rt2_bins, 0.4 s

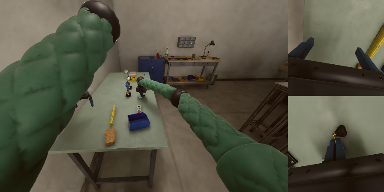R 1104 -114 14, 15 -7 -99, -38 -93 1, 3. L 815 375 144, 0 0 -100, 0 -100 0, 110. Camera 157 -12 612, 84 -11 -53, -13 -99 0

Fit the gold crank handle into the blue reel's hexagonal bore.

0 128 128 136 128 128 128 255 128 128 128 128 128 128 0
